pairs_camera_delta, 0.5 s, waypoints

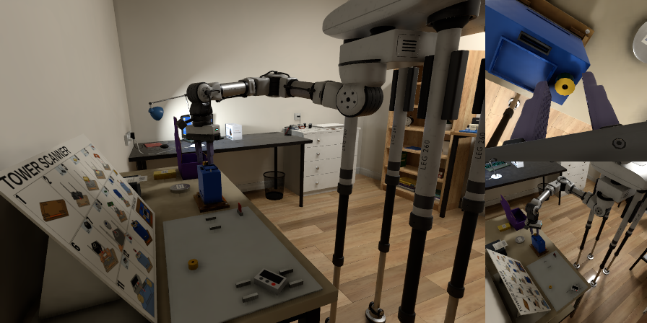R -130 -6 858, 4 97 25, -88 -8 46, 33. Base. Camera 1160, -3 -97 -24

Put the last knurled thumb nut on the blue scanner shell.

position x=+2 y=-4 z=-59 rotation rx=-0.9 ry=-21.3 rz=-5.0 | base forward=+0 left=+0 turn_left=+0.0
